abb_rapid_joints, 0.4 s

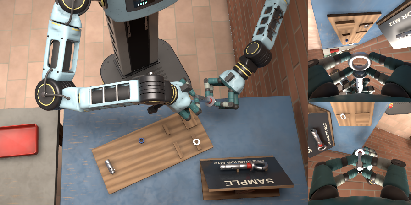R joints 52 39 -47 117 -101 82 67, 438 -35 227, 10 56 -82, -99 8 -7, 4, tips 19 -10 109, 19 10 109, -19 12 110, -19 -12 111. L joints 30 53 -54 113 97 -33 -153, 452 40 135, 27 -86 -44, 96 18 24, 33, tips 19 25 110, 19 -24 110, -19 -21 110, -19 21 109. Torso joints 701. Base. Camera 708 -297 1228, -30 15 -94, 44 90 0
T_ROB_R: MoveAbsJ [51.7,38.9,-47.4,116.8,-100.8,82.3,66.9], vmax, fine, tool0;
T_ROB_R: g_MoveTo 4.0;
T_ROB_R: Set_thumb [18.6,-10.2,109.1];
T_ROB_R: Set_index [18.6,10.0,109.2];
T_ROB_R: Set_middle [-18.6,12.2,110.4];
T_ROB_R: Set_ring [-18.6,-12.2,110.7];
T_ROB_L: MoveAbsJ [29.9,53.4,-53.6,112.9,96.6,-32.6,-153.3], vmax, fine, tool0;
T_ROB_L: g_MoveTo 32.9;
T_ROB_L: Set_thumb [18.7,24.6,109.5];
T_ROB_L: Set_index [18.6,-24.4,110.1];
T_ROB_L: Set_middle [-18.6,-21.0,110.0];
T_ROB_L: Set_ring [-18.6,20.7,108.9];
Set_torso [701.0];
Set_base [0.0,0.0,0.0];

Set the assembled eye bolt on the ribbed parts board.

T_ROB_R: MoveAbsJ [50.1,38.0,-46.2,118.9,-102.4,83.8,99.8], vmax, fine, tool0;
T_ROB_R: Set_thumb [18.6,-10.0,109.5];
T_ROB_R: Set_index [18.6,10.2,109.3];
T_ROB_R: Set_middle [-18.6,1.2,103.4];
T_ROB_R: Set_ring [-18.6,-1.8,102.8];
T_ROB_L: MoveAbsJ [30.0,53.5,-53.6,113.1,96.5,-32.6,-153.0], vmax, fine, tool0;
T_ROB_L: g_MoveTo 17.4;
T_ROB_L: Set_thumb [18.7,13.5,105.4];
T_ROB_L: Set_index [21.6,-5.4,98.0];
T_ROB_L: Set_middle [-15.6,-9.1,104.0];
T_ROB_L: Set_ring [-16.6,5.7,95.8];
Set_base [0.1,-0.2,0.0];
